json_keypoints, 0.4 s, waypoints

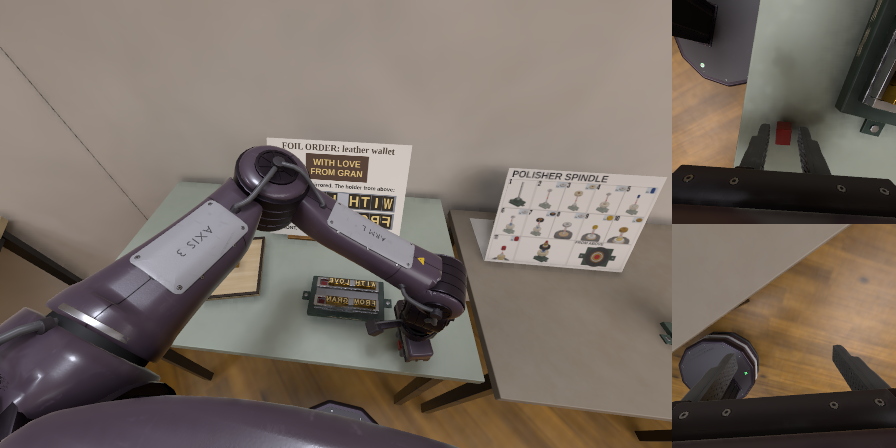R 223 -640 86, 0 0 -100, -39 -92 0, 110. L 334 -106 26, 0 0 -100, 97 25 0, 32. Base. Head 11 49. Camera 131 12 655, 64 13 -75, 20 -98 0
{"right": {"points": [222.5, -640.8, 205.5, 248.2, -580.6, 85.8, 197.9, -700.4, 85.3]}, "left": {"points": [333.8, -105.8, 146.4, 358.7, -99.5, 26.3, 308.6, -112.5, 26.4]}, "base": [0.0, 0.0, 0.000], "head": [0.199, 0.850]}

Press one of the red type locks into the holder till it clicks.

{"right": {"points": [222.6, -640.6, 205.5, 248.2, -580.4, 85.7, 197.9, -700.3, 85.2]}, "left": {"points": [333.5, -106.2, 146.5, 343.0, -103.7, 26.5, 323.6, -108.7, 26.6]}, "head": [0.196, 0.850]}
